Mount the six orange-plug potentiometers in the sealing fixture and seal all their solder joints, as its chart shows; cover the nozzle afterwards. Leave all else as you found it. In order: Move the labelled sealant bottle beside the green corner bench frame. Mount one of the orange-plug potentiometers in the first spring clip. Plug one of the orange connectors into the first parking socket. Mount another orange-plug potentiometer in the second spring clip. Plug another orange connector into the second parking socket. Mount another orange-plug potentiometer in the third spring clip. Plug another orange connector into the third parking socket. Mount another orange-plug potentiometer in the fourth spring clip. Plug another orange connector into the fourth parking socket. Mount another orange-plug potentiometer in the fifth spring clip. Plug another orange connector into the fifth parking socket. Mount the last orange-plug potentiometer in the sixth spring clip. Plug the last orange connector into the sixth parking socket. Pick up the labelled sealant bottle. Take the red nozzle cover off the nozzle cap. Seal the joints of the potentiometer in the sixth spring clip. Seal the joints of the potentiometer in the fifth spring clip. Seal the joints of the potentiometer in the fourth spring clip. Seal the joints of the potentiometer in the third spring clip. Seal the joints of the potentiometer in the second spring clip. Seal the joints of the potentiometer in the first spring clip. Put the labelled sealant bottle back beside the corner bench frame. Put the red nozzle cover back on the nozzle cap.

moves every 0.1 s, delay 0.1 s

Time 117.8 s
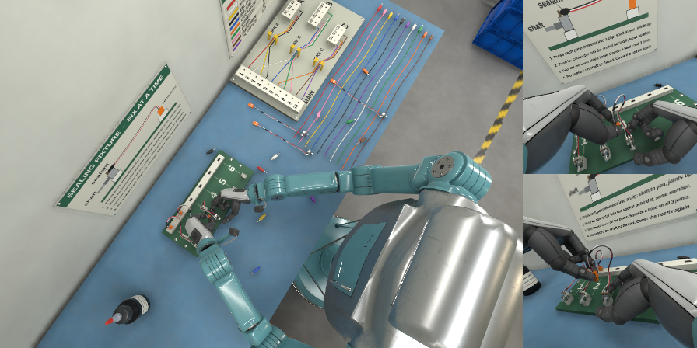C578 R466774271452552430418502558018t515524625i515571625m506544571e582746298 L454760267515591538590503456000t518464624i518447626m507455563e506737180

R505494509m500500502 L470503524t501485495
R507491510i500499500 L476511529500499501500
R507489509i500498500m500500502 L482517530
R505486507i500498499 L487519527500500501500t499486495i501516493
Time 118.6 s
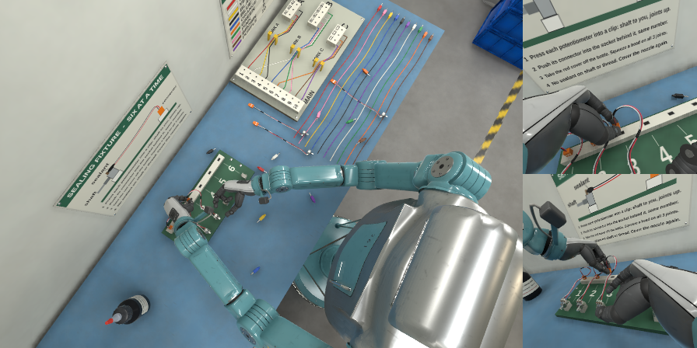C578 R469766276452552430418502558018t515524625i515570625m506544574e585747302 L439769283515591538590504456000t514464624i518447626m507455563e501730198

hold
hold
L500500500
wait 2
L500501500502494500500
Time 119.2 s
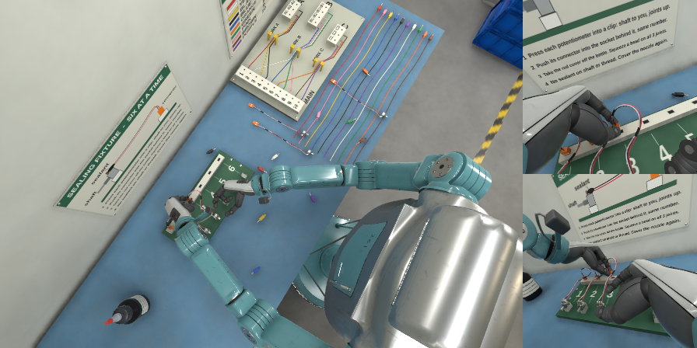C578 R469766276452552430418502558018t515524625i515570625m506544574e585747302 L440770283515591538590504456000t514464624i518447626m507455563e501730198

L501503501503489500500
L502504501503488499500e508507500
L501504501502490500500e504504498
L500503500501494500500e500501497
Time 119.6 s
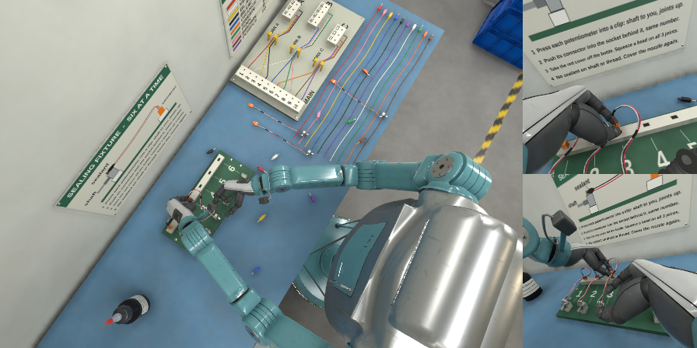C578 R469766276452552430418502558018t515524625i515570625m506544574e585747302 L440770284510590542594505467000t514464624i518447626m507455563e504733198

hold
hold
hold
L500501499
L500502499
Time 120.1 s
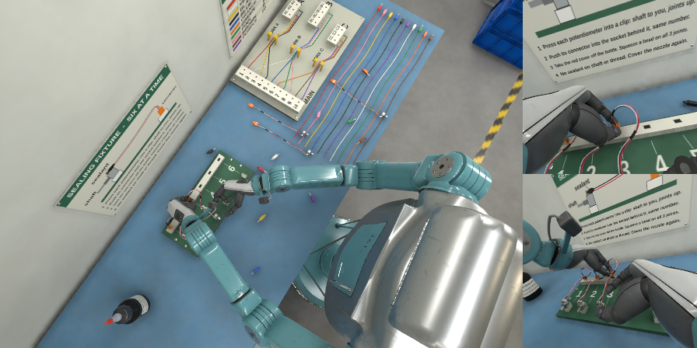C578 R469766276452552430418502558018t515524625i515570625m506544574e585747302 L440771284508590544596505472000t514464624i518447626m507455563e504733198

L500503499
L500503500
L501503500
L501503500
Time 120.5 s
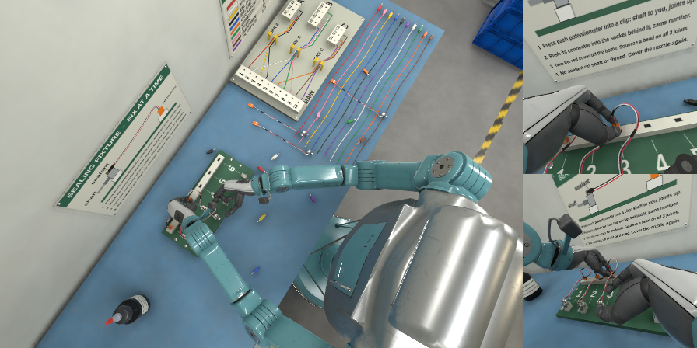C578 R469766276452552430418502558018t515524625i515570625m506544574e585747302 L440772284508590544596505472000t514464624i518447626m507455563e504733198

R500500500 L500504500
L500505500
hold
hold
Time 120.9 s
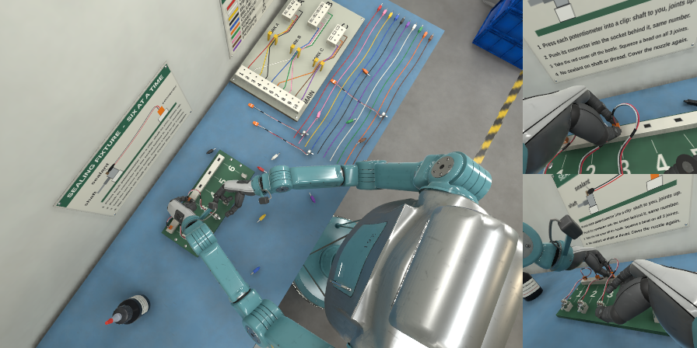C578 R470766276452552430418502558018t515524625i515570625m506544574e585747302 L440772284508589544596505472000t514464624i518448625m507455563e504733198

L501503500
L501502501
hold
L501503501
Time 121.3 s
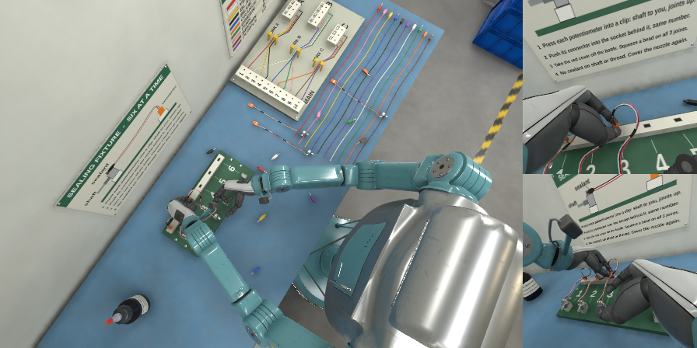C578 R469766276452552430418502558018t515524625i515570625m506544574e585747302 L440772284508590544596505472000t514464624i518448625m507455563e504733198

L501504501
L501505500
L501505500
L501506500
hold
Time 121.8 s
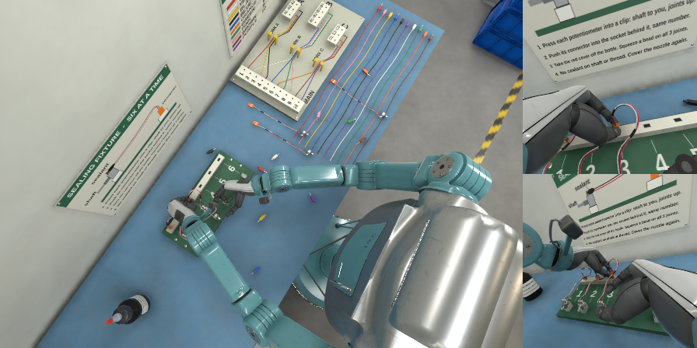C578 R470766276452552430418502558018t515524625i515570625m506544574e585747302 L440772284508589544596505472000t514464624i518448625m507455563e504733198

hold
L501504500
L501502500
hold
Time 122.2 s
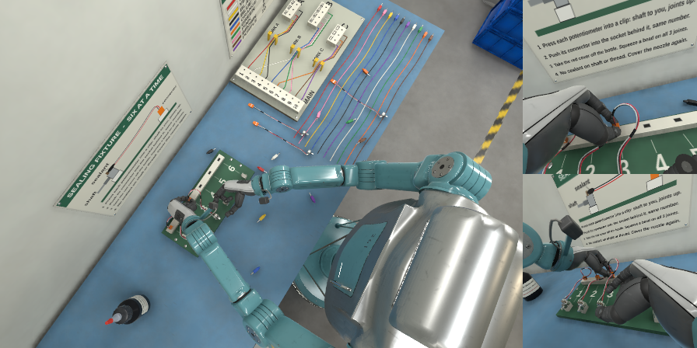C578 R470766276452552430418502558018t515524625i515570625m506544574e585747302 L440772284508590544596505472000t514464624i518448625m507455563e504733198

L501503500
L501504500
L501505500
L501506500
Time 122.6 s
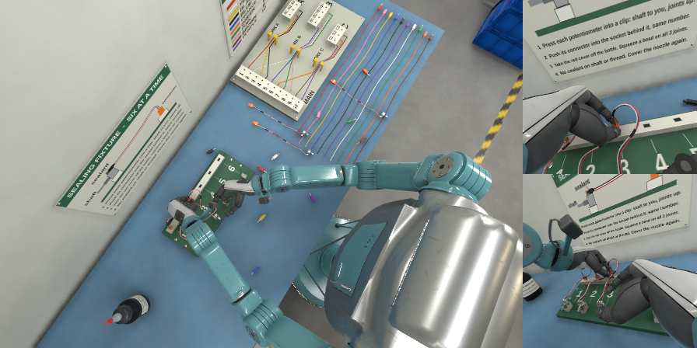C578 R470766276452552430418502558018t515524625i515570625m506544574e585747302 L440772284508590544596505472000t514464624i518448625m507455563e504733198

hold
L501506500
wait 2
L501507500
L501508500
hold
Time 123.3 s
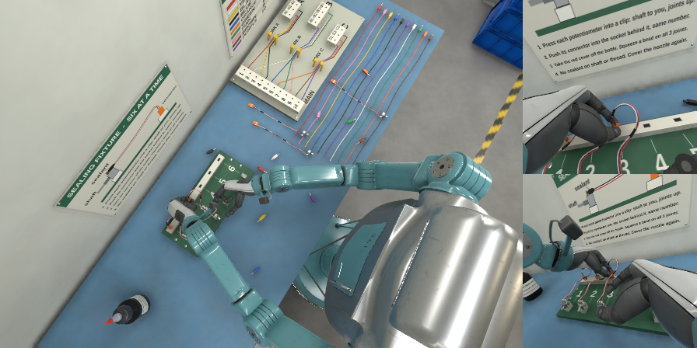C578 R470766276452552430418502558018t515524625i515570625m506544574e585747302 L440772284507589544596506472000t514464624i518448625m507455563e505733198

L501509500
hold
hold
L502506499
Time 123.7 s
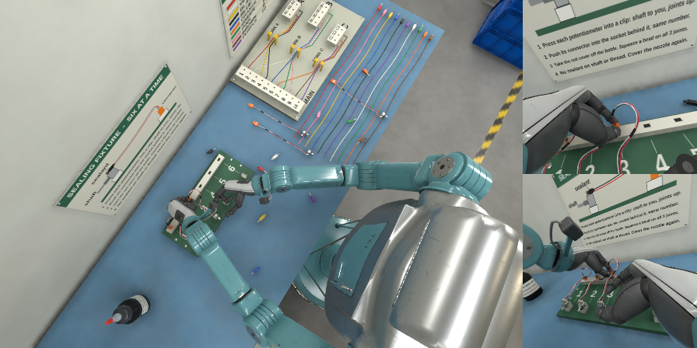C578 R470766276452552430418502558018t515524625i515570625m506544574e585747302 L440772284507589544596506472000t514465624i518448625m507455563e505733198

L502503499
L501500500
L500499501
L500498501
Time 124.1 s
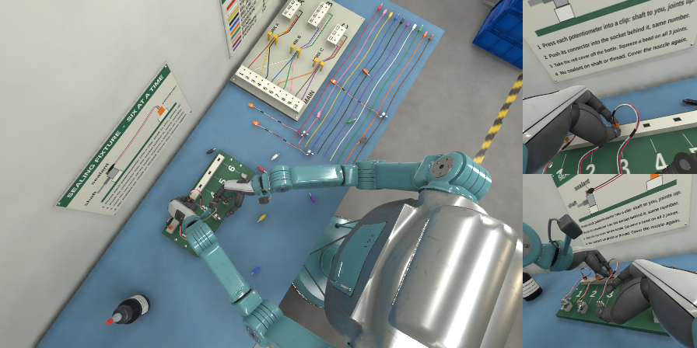C578 R469766276452552430418502558018t515524625i515570625m506544574e585747302 L440772284508590544596505472000t513465624i518448625m507455563e504733198

L500499501
L500500501
L500502500
L500503500
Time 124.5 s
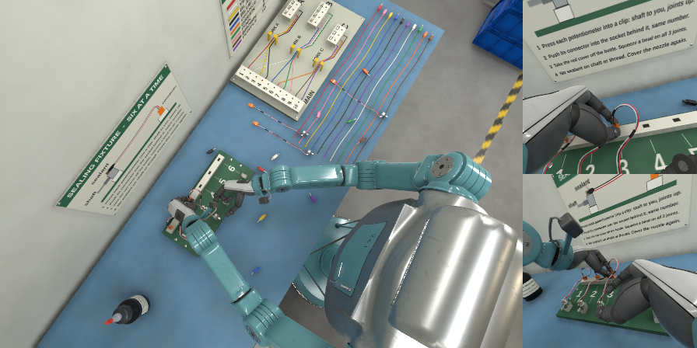C578 R469766276452552430418502558018t515524625i515570625m506544574e585747302 L440771284508590544596505472000t513465624i518448625m507455563e504733198

L500504500
L500504500
L500504500
hold
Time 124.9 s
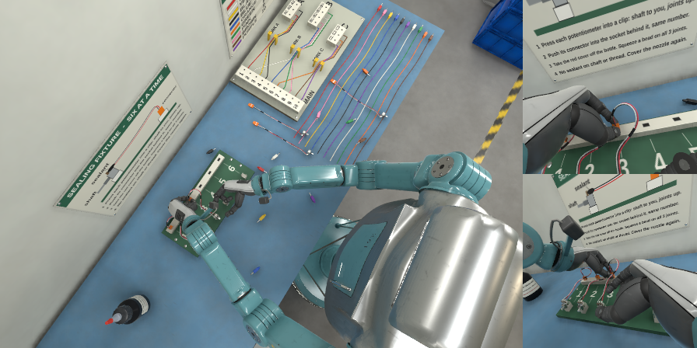C578 R470766276452552430418502558018t515524625i515570625m506544574e585747302 L440772284508590544596505472000t514465624i518448625m507455563e505733198

hold
hold
L500504500
hold
L500505500
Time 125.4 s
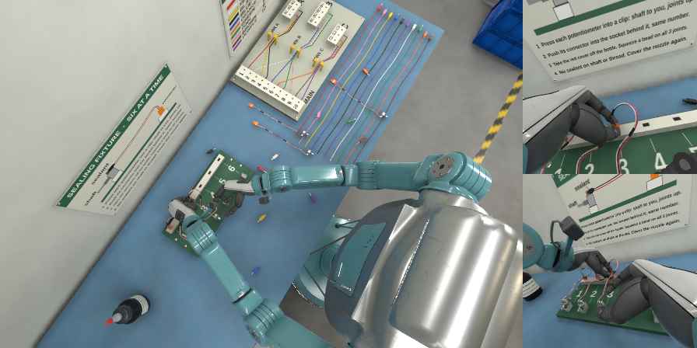C578 R470766276452552430418502558018t515524625i515570625m506544574e585747302 L440772284508590544596505472000t514465624i518448625m507455563e505733198

L500506500
L500506500
L500506500
hold
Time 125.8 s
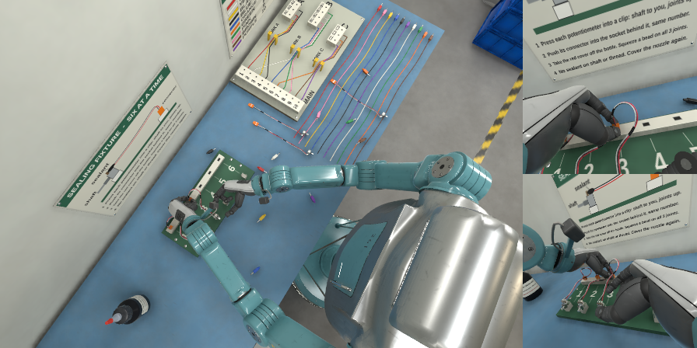C578 R470766276452552430418502558018t515524625i515570625m506544574e585747302 L440773284508590544596505472000t514465624i518448625m507455563e505733198

hold
L500502500i501514494
L500500500t502491497i500508496m500500502
L500497499t502501500i499495500m500501506
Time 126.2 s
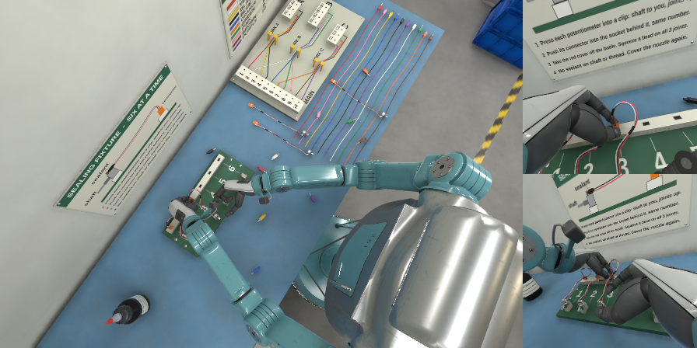C578 R470766276452552430418502558018t515524625i515570625m506544574e585747302 L440773284508590544596505472000t513465624i517448625m507455563e505733198

R501499501 L499493497t502508500i499487500m500501509
R505492506e504499510 L498485494t501509501i498486500m500501508e494498491
R511484514501500500500e509497520 L498477492t500507500m499500505e490495487
R520479524503500498500e516496527 L498466491t500503500i499496500e488493487
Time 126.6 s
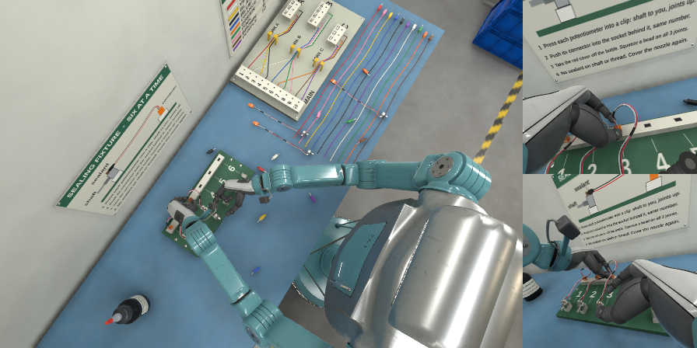C578 R470765277451552430418502558018t515524625i515570625m506544574e586747304 L440770283508590544596505472009t515471624i516437625m507456572e504733196

R529480531506499496500 L499457491500501500500m500500501e487491489
R536489531511499493500 L501455494499506500500
R539499527514498491500 L504459499499512500500
R539505524516498489500 L506470503498516500500
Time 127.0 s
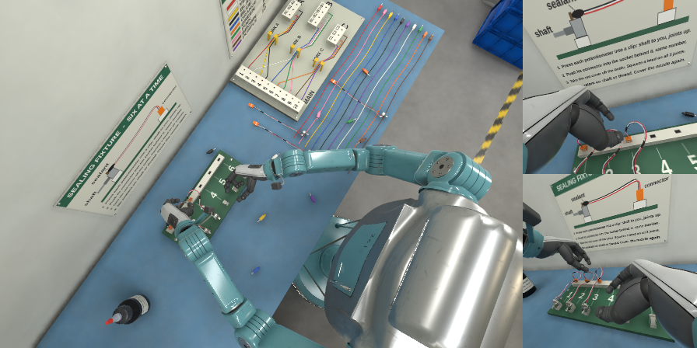C578 R481758289455561435418501557018t515524625i515570625m506544574e594745315 L440754279509590543595505469014t515474624i515433625m506456574e499729192

R538507523517498489500 L507479505498517500500t500499500
R538506523517498489500 L508485507498518500500
R538504522517498488500 L508487507498518501500
R538502522517499488500 L507487507498517501500
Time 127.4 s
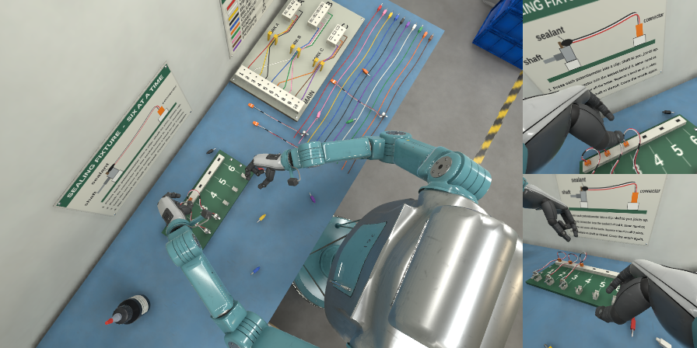C578 R500761301468582453417499555018t515524625i515570625m506544574e606741327 L443743281519591536583504445014t515473624i515433625m506456574e492722192

R537502522517499489500 L507487507499517500500
R537501522517498489500 L508486508499518500500
R538502522517498488500 L508486508498518501500
R538503522517499488500 L508487507498517501500
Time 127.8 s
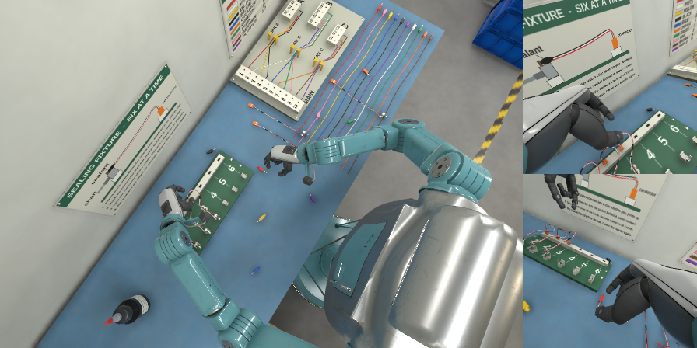C578 R516761311482595475416498554018t515524625i515570625m506544574e613736334 L447737284527592528566504425014t515473624i515433625m506456574e489716197

R537505521517499489500e518484516 L508487507498517500500
R537510521517498489500 L509487508498517500500
R536516521516498489500 L509486508498517501500e494478514
R533521519515499489500 L507488507498516501500e495478513
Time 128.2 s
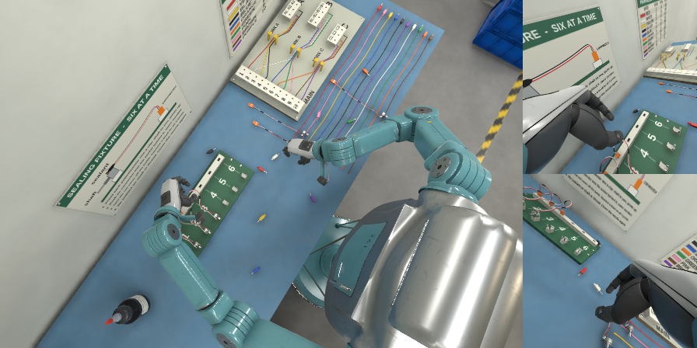C578 R530764320495600496415498552018t515524625i515570625m506544574e619731339 L450733287531593519548502412014t515473624i515433625m506456574e487710201

R529521516513499491500 L506489505499513500500
R521517512509499494500 L504493504499509500500
R513511508506499496500 L503496503499506500500
L501498501
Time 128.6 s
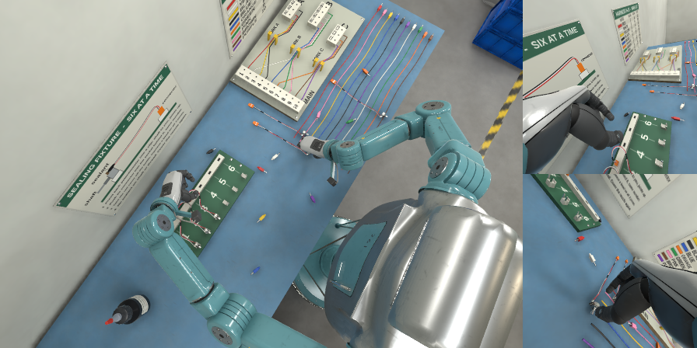C578 R543772328508599515413499550018t515524625i515570625m506544574e627727340 L453728289533594511530500405014t515473624i515433625m506456574e486702207

hold
R500500500
hold
hold
hold
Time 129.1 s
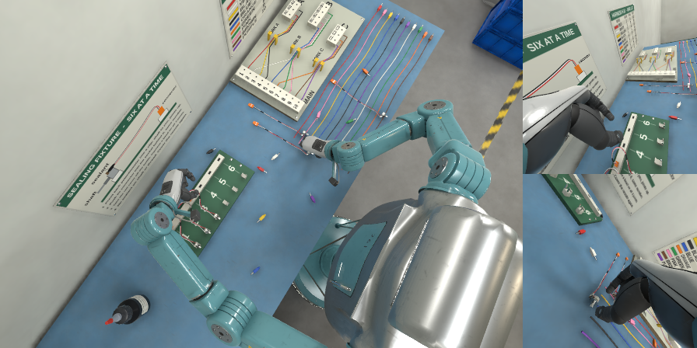C578 R544773329509598517413499550018t515524625i515570625m506544574e628727340 L453728289534594510528500404014t515473624i515433625m506456574e486701207

hold
R499502498505501497500
R499505497510502494500
R498506496514502492500
R498507496515502491500
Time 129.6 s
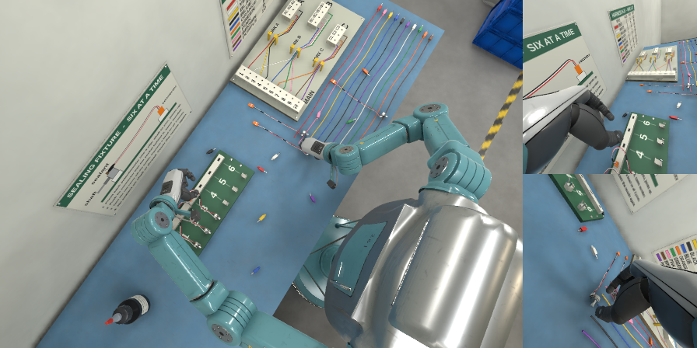C578 R544774329515596526414499551018t515524625i515570625m506544574e622732337 L453728289534594510528500404014t515473624i515433625m506456574e485701207

R498507496516503490500
R499508496516503490500
R499510497512502493500
R499511498507500496500
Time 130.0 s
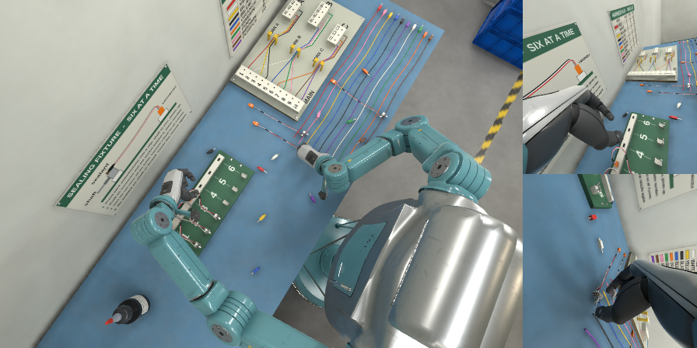C578 R544777328527586544416499554018t515524625i515570625m506544574e615738331 L453728289534594510528500404014t515473624i515433625m506456574e486701207

R500510499503500498500
R500507500
R500504500
hold
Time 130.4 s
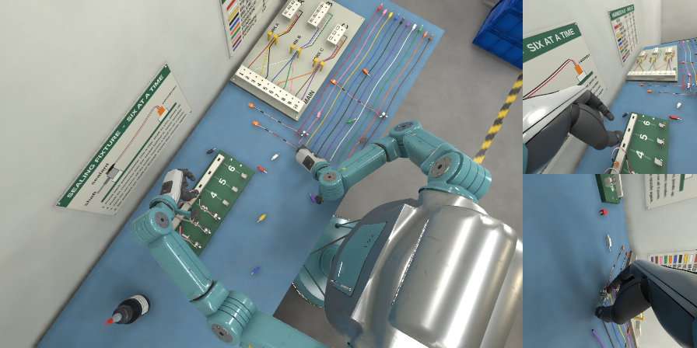C578 R544780328530582549416498554018t515524625i515570625m506544574e612739329 L453728289534594510528500404014t515473624i515433625m506456574e486701207

hold
hold
hold
Rt501506499i500496500
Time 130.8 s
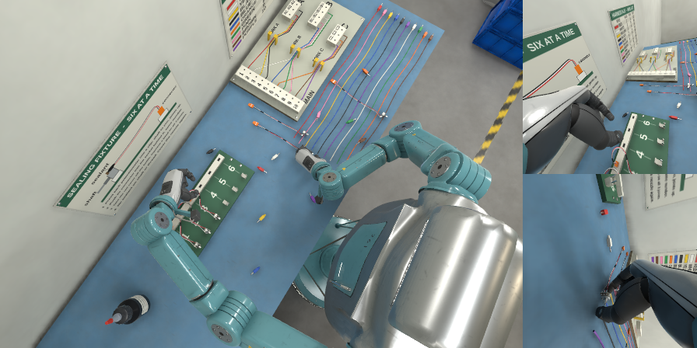C578 R544781328530582549416498554018t514524625i515570625m506544574e612740329 L453728289534594510528500404014t515473624i515433625m506456574e486701207

Rt501506500
Ri500496500
Rt501504500i500496500
Rt501505500i500496500
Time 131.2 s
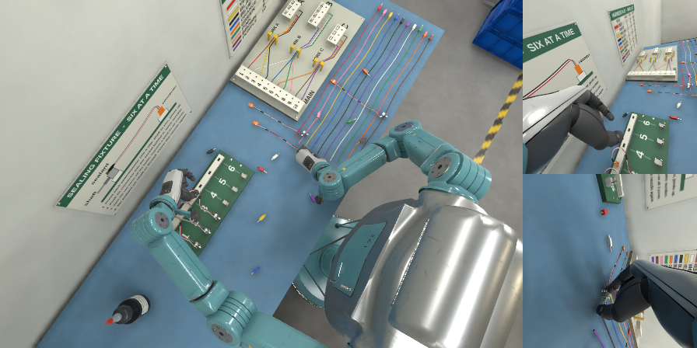C578 R544781328530582549416499554012t515528625i515566625m506544574e612740329 L453728289534594510528500404014t515473624i515433625m506456574e486701207

Rt501506500i500496500
Rt501502500i500499500
Rt501507498i500494499m500500499
Rt502512496i502489497m500500497
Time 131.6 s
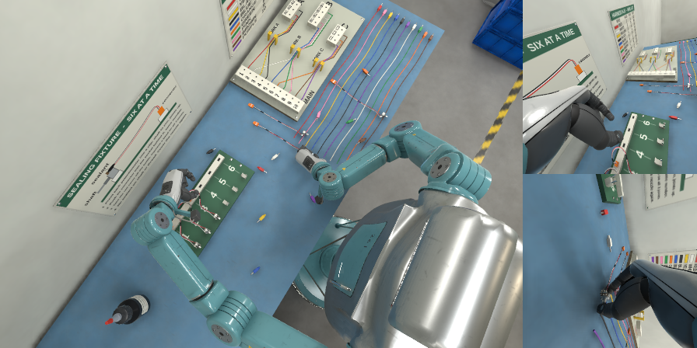C578 R544781328530582549416499554009t514530625i515564626m506544574e612740329 L453728289534594510528500404014t515473624i515433625m506456574e485701207

Rt502516495i502486495
Rt501510497i501491497m500500497
Rt501506498i500495498m500500497
R499496501m500500497
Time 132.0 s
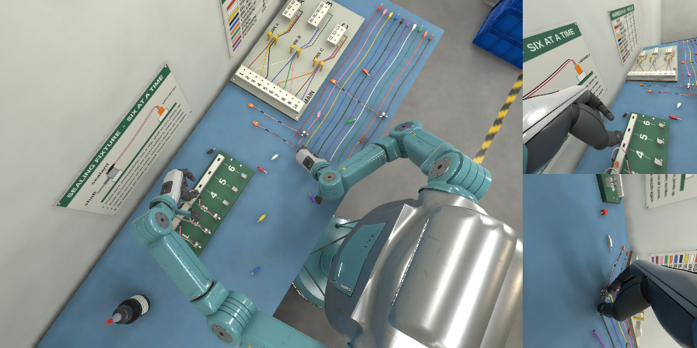C578 R544781328530582549416498554008t514531624i515564625m506544570e612740329 L453728289534594510528500404014t515473624i515433625m506456574e485701207

R498489502m500500497
R494480503497499501500i501494499m500500497e495493509 L500501500
R490473506491497502500 L500502500
R486470509486495503500m500501498
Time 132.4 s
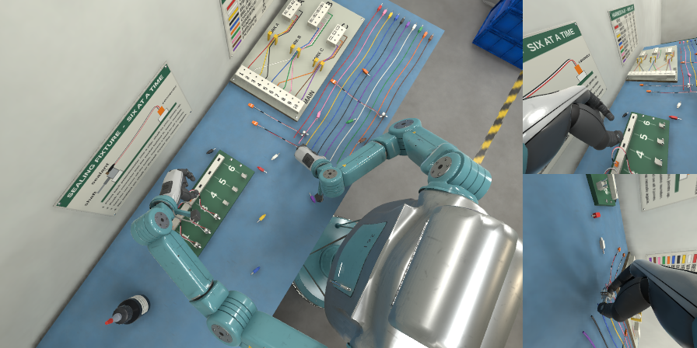C578 R541773329528585545415500553008t515531624i515564625m507544566e611737332 L453728289534594510528500404014t515473624i515433625m506456574e486701207

R485472510483494503500 L501502500
R485474509482494503500t501507499i501492498m500500498 L500502500
R485475509481494504500t500506499i501493498m500500499 L500502500
R485475509481494504500i501494498 L500502500
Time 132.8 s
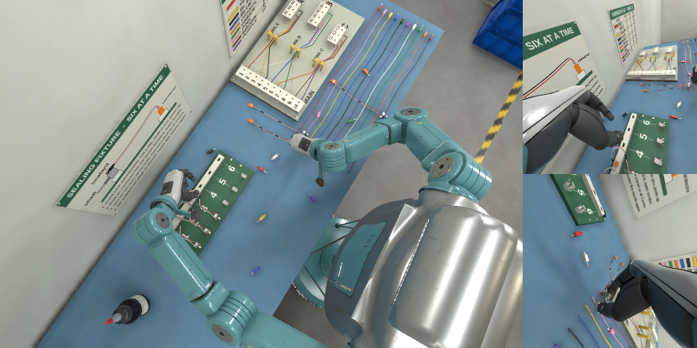C578 R535762332521595524411509544008t515531624i515564625m507545564e611731339 L453729289534594510528500404014t515473624i515433625m506456574e486702207

R485475510481494504500i501494498 L500502500
R484475510481494504500 L500502500
R484476509481494504500 L500502500
R484476509482494504500 L500502500
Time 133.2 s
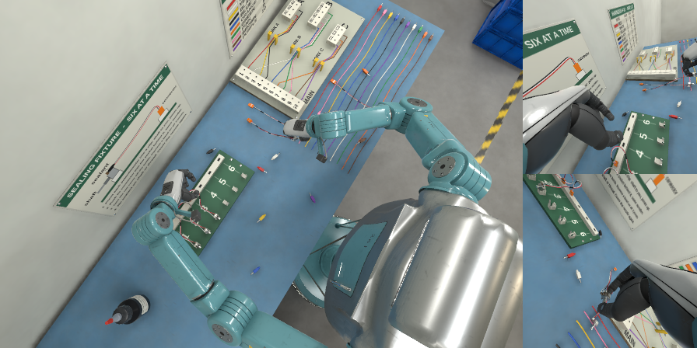C578 R529753334516599502407514534008t514531624i516564625m507545564e610727343 L453730289534594510528500404014t515473624i515433625m506456574e486702207

R485476509482493504500 L500502500
R484476507481493504500
R482476503481494504500 L500502500
R479476496481494504500
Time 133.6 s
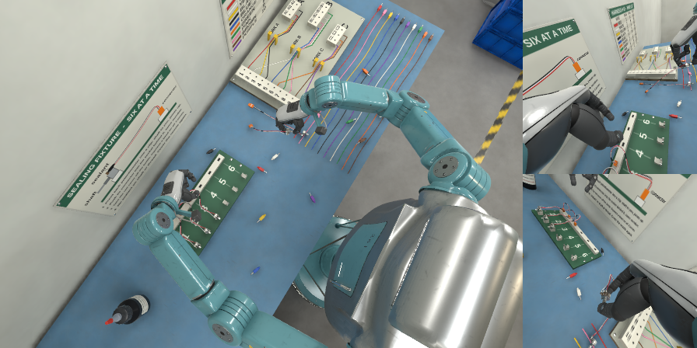C578 R521742336512596473403517519008t514531624i516564625m507545564e604723346 L453731289534594510528500404014t515473624i515433625m506456574e486703207

R476476487481494504500 L500502500
R474476479482494504500
R472476474482494504500 L500502500
R471476471482494504500 L500502500
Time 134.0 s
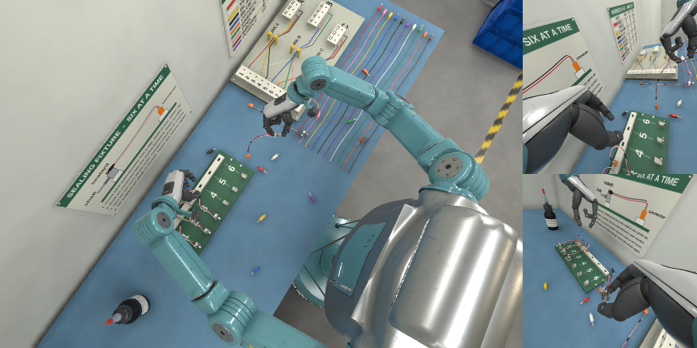C578 R512733329510587452401516507008t514531624i516564625m507545564e594723345 L453731289534594510528500404014t515473624i515433625m506456574e486703207

R470475471482494504500 L500502500
R470475471481494504500 L500501500
R470476470481494504500 L500502500
R472477471482494504500 L500502500
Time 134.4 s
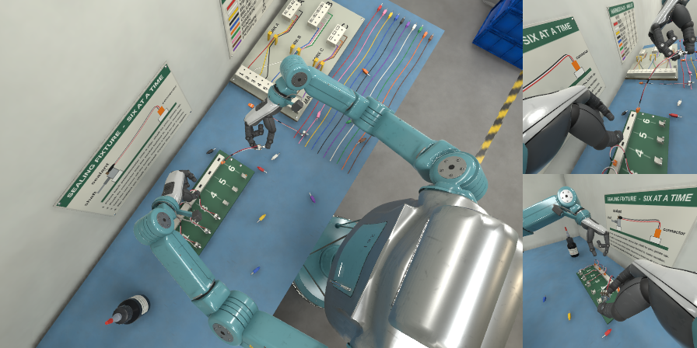C578 R498720314512570429401510493008t514531624i516564625m507545564e576721338 L453732289534594510528500404014t515473624i515433625m506456574e486703207

R474479473484495503500 L500502500
R477481477486496503500
R481485481488496503500 L500501500
R486489486491497502500 L500501500
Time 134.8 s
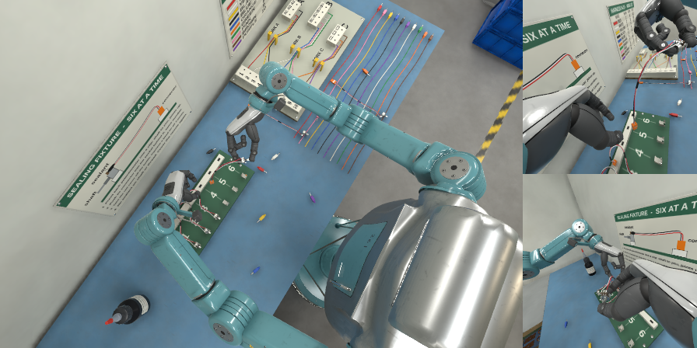C578 R488712304516554417401504484008t514531624i516564625m507545564e566719331 L453733289534594510528500404014t515473624i515433625m506456574e486703207

R491493491495499501500
R495497496497500501500
R498499498
hold
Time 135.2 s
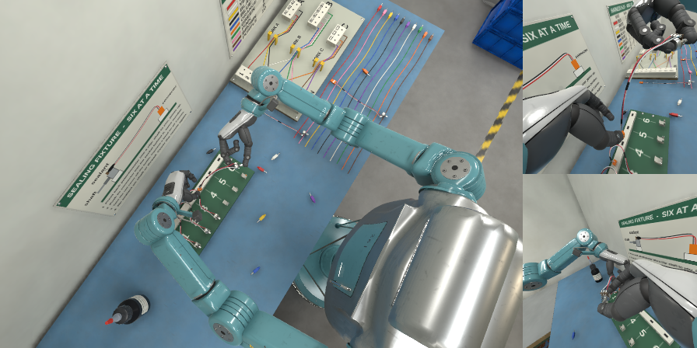C578 R486709301516549414402502483008t514531624i516564625m507545564e563718330 L453733289534594510528500404014t515473624i515433625m506456574e486704207

hold
hold
hold
hold
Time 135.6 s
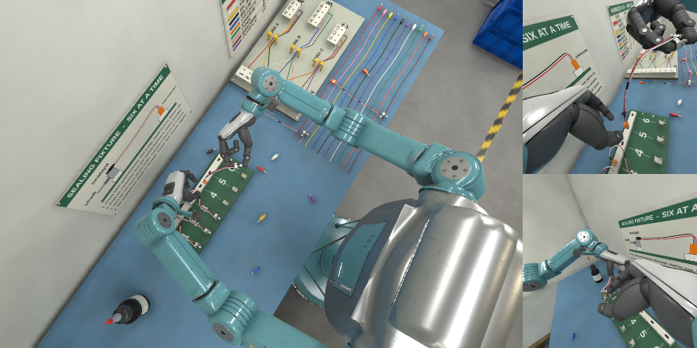C578 R486710301516549414402502483008t514531624i516564625m507545564e564719329 L453733289534594510528500404014t515473624i515433625m506456574e486704207

hold
hold
hold
hold
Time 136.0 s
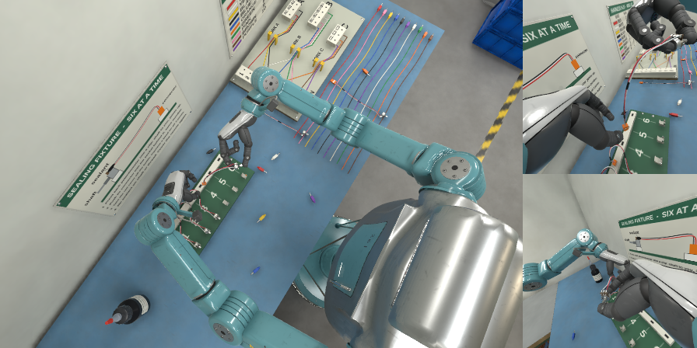C578 R486710301516549414402502483008t514531624i516564625m507545564e564719330 L453733289534594510528500404014t515473624i515433625m506456574e486704207

hold
hold
hold
hold
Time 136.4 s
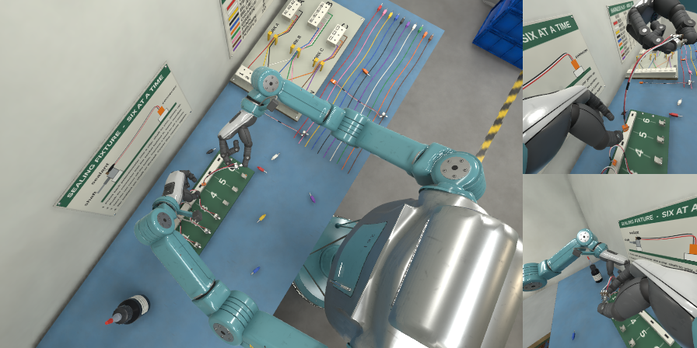C578 R486710301516549414402502483008t514531624i516564625m507545564e564719330 L453733289534594510528500404014t515473624i515433625m506456574e486704207

L503508503503502500500
L506515506505503499500
L509522505505503499500
L509522502504502500500
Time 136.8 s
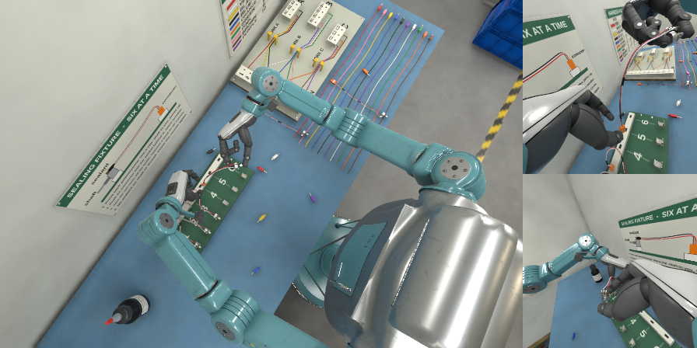C578 R486710301516549414402502483008t514531624i516564625m507545564e564719330 L455738291535593514525505403014t515473624i515433625m506456574e488707207

L508516497
L504507495
L502503495
L501501496
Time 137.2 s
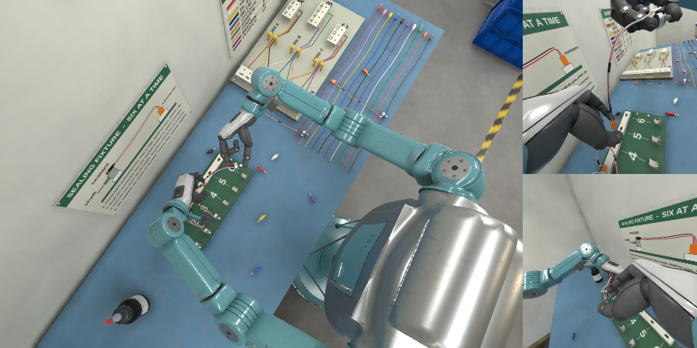C578 R486710301516549414402502483008t514531624i516564625m507545564e564719330 L457742290535593515524507403014t515473624i515433625m506456574e489711205

hold
hold
hold
hold
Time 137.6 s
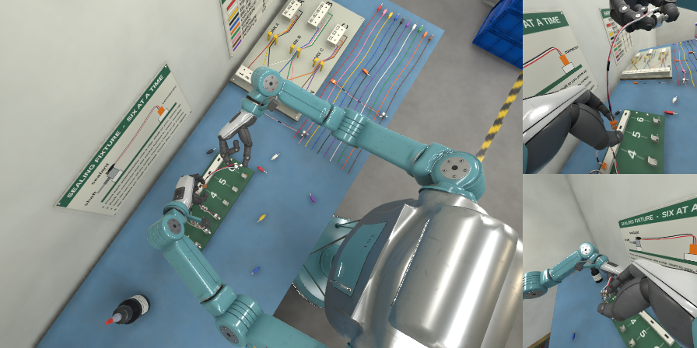C578 R486710301516549414402502483008t514531624i516564625m507545564e564719330 L458743289535593515525507403014t515473624i515433625m506456574e489712204

hold
L500502502497497499500t500496500i500504500
L500504504495494498500
L500504504i500504500
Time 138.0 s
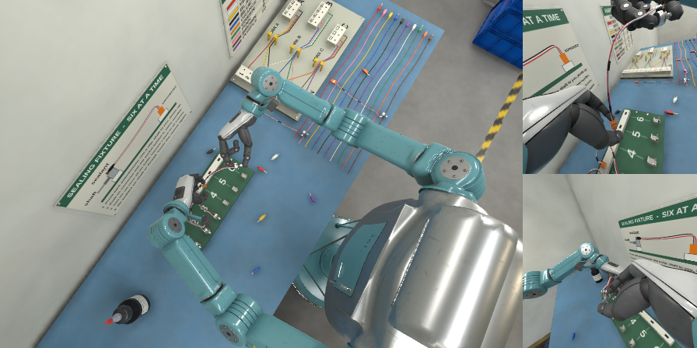C578 R486710301516549414402502483008t514531624i516564625m507545564e564719330 L458743290536593513528503404010t515470624i515436625m506456574e489712205

L499501504t500497500i500504500
L498500503t500497500i500504500
L499499503t500497500i501504500
L500500502t500497500i501505500
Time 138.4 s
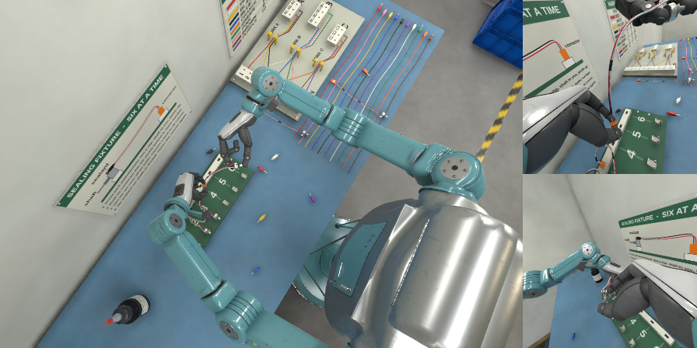C578 R486710301516549414402502483008t514531624i516564625m507545564e564719330 L457744291536592513530502404004t515467624i516440625m506456574e489711206

Lt500497500i501505500
Lt500497500i500505500
Lt500496500i500505500
Lt500498499i500502499
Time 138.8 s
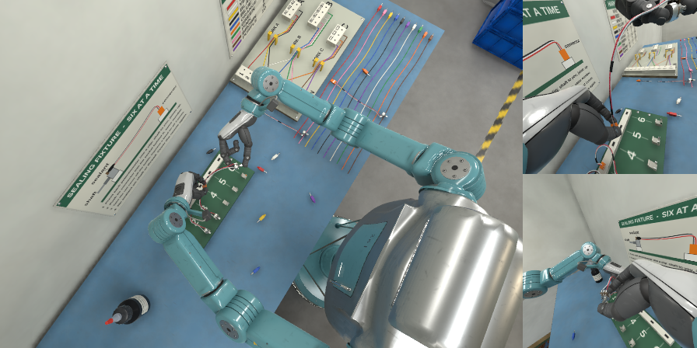C578 R486710301516549414402502483008t514531624i516564625m507545564e564719330 L457744291536593513530502404000t515465624i516444626m506456574e490711207

Lt500495498i501506497m500500498
Lt501493498i502507497m500500497
Lt501492498i501507498m500500497
Lm500500497
